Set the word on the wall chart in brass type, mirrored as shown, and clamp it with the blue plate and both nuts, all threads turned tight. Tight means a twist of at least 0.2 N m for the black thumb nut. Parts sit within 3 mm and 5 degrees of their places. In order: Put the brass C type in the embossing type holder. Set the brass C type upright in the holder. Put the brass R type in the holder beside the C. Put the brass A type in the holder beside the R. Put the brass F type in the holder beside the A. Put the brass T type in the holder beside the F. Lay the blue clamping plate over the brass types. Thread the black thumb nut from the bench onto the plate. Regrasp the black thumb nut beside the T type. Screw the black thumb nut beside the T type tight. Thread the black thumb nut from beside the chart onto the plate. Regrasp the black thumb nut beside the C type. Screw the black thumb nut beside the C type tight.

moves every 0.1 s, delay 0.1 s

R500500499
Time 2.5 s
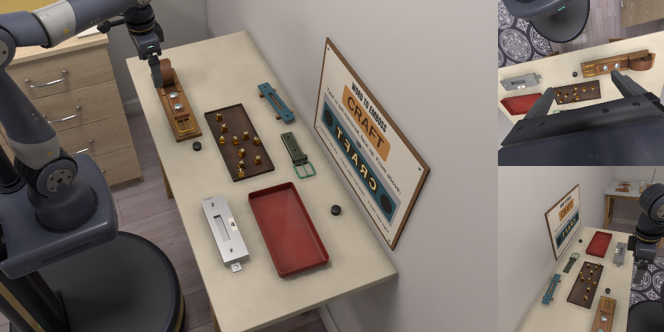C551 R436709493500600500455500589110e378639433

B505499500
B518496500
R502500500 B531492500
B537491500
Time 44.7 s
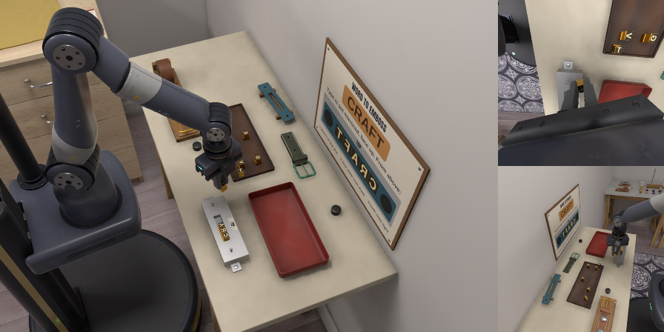C551 R480759436500600501581500558013e418642436

R495510457499524500500
R498514471499514500500
R500515485500506500500
R501511494
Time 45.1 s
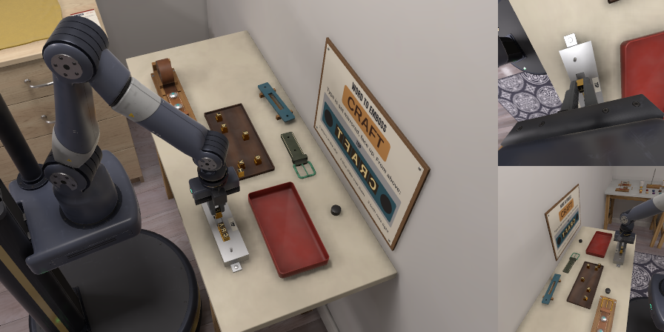C551 R479764424500600500593500537013e421643432

R500506497
hold
R500501500
hold
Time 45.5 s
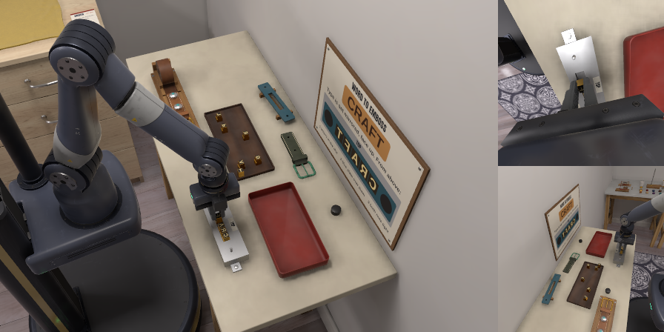C551 R479766423500600500593500537013e423644431

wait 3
R500499501
hold
hold
R500500500
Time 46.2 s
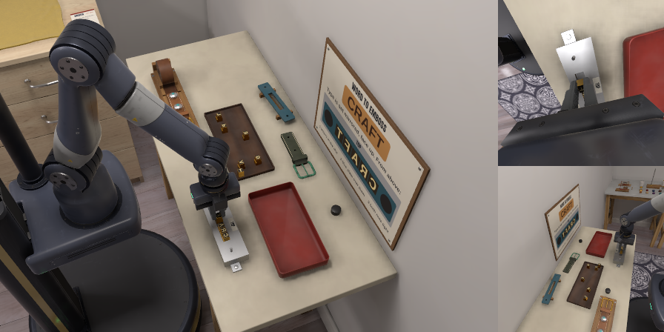C551 R479766423500600500593500537013e424644432

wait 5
R500500499
R501501497499500500500
R501503497
R500505499
R500505499
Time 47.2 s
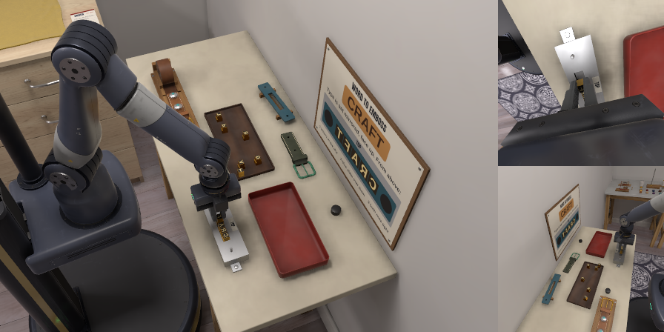C551 R479767422500600500593500537013e425645431

R500505499
R500505499
R500505500
R500503500
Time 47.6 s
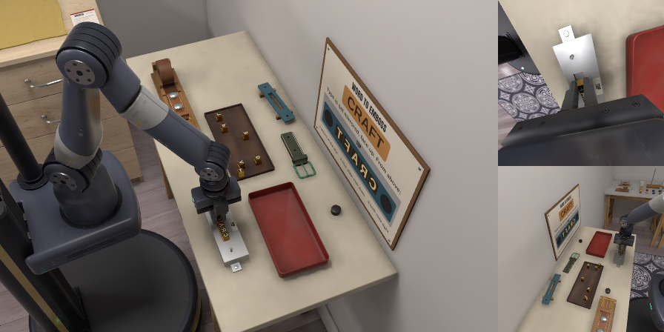C551 R479770422500600500593500537013e427645431

hold
hold
R500500500500500500510
hold
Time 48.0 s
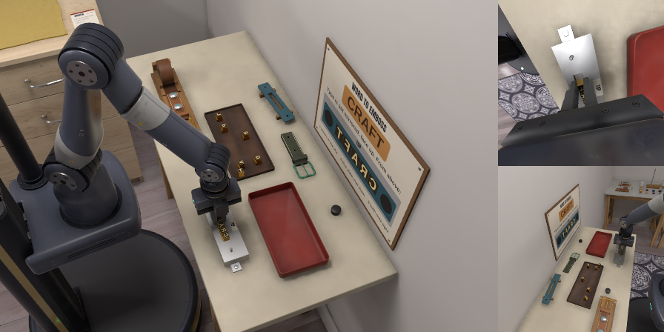C551 R480770422500600500593500537015e427646431

hold
hold
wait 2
R499489501
R500479504500497500503
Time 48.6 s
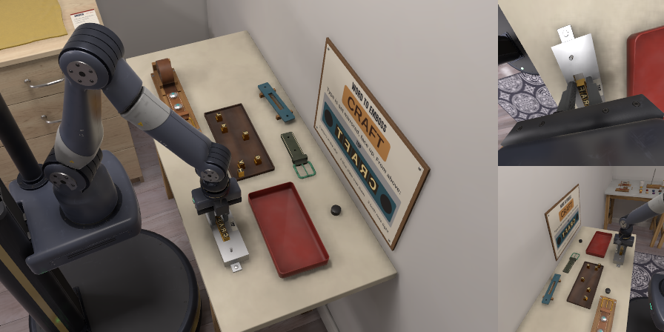C551 R480770422500600500593500537023e426645431

R504479514500486500500
R507485525500474500500
R508491529500468500500
R508496527500467500500
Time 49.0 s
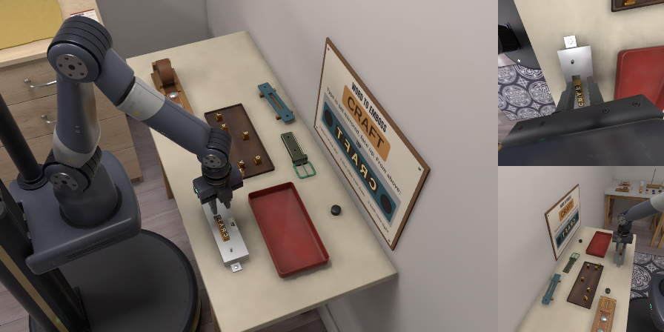C551 R482762430500600499580500560026e422643435

R507499525501467501500
R506500524501467501500
R506500523500468500500
R506500523500467500500
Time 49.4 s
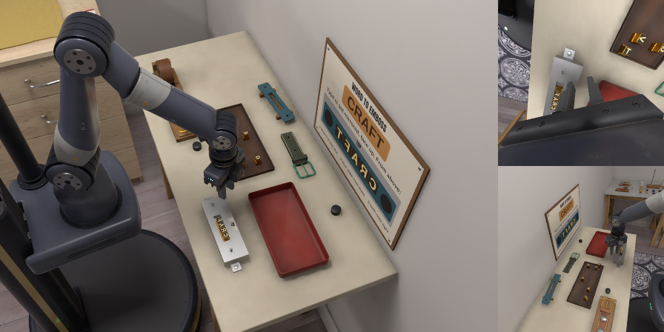C551 R485762440500600500542500591026e424644438

R507499523500468500500
R507499524501467500500
R507500527501468500500
R508502529500469500500
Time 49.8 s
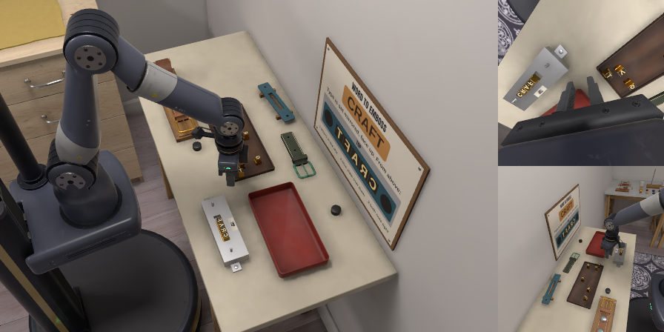C551 R487762449500600500500500600026e426645441

R508504527500477500500
R506506522501486500500
R503507512501493500500
R501505504
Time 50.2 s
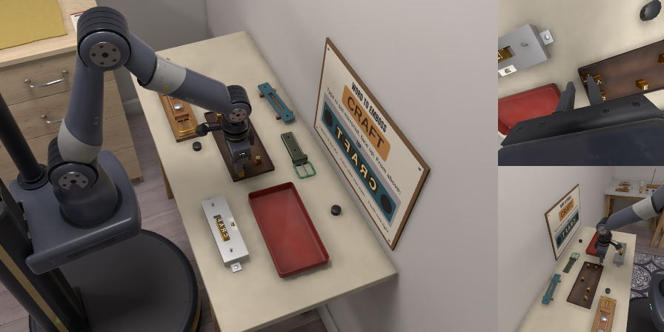C551 R490763461499600500465500594026e430647446

R500504500
hold
R500501499
hold
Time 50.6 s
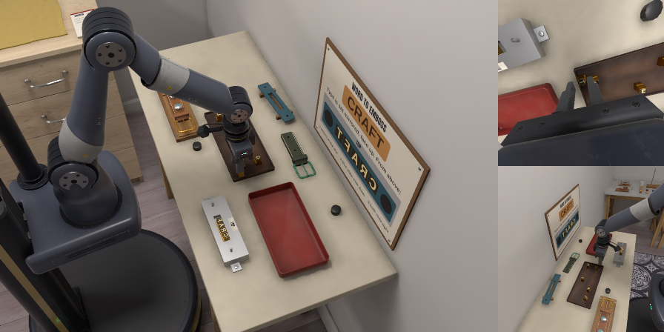C551 R491765462500600500464500593026e432648446

hold
hold
R499508500500501499496
R499516500500502499500
R499516500
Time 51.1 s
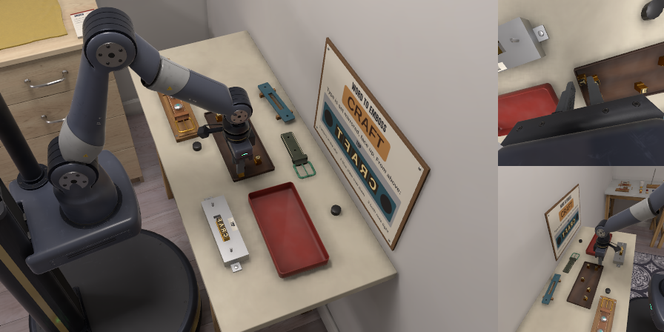C551 R491768462500600500465500593022e434649447

R500512500
R500507500
R499504500
hold
